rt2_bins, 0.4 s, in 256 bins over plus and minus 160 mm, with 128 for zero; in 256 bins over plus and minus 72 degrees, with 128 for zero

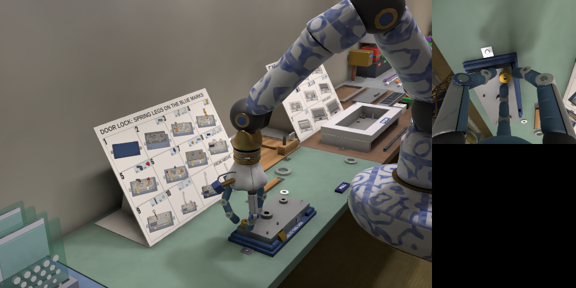R 424 239 874, 1 0 -100, 64 -77 0, 31, tips 0 -23 147, 21 12 146, -20 12 146. Base. Camera 71 1113 1426, 41 -84 -36, -90 -43 -2

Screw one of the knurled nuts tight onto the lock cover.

0 128 127 128 128 128 209 199 128 128 128 128 128 128 128 128 128 128 128 128
